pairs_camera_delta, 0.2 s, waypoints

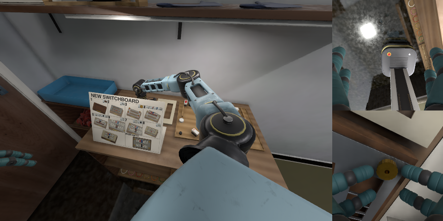R -160 18 792, -6 70 71, 23 70 -67, 31, tips 19 -23 109, 19 23 109, -19 23 109, -19 -23 109. L -465 190 306, 0 70 72, 58 -58 57, 112, tips 19 66 131, 19 -66 131, -19 -66 131, -19 66 131. Base. Head -54 46. Camera 624, 0 -70 -72

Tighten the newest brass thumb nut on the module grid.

R: position x=+6 y=+8 z=-8 rotation rx=+0.0 ry=-26.1 rz=-26.9 grip=+1 thumb thumb_x=+0 thumb_y=+0 thumb_z=+0 index index_x=+0 index_y=+1 index_z=+0 middle middle_x=+0 middle_y=+0 middle_z=+0 ring ring_x=+0 ring_y=+0 ring_z=-1 | L: position x=+0 y=+0 z=+0 | base forward=+0 left=+0 turn_left=+0.0 | head pan=+0.2 tilt=+0.0
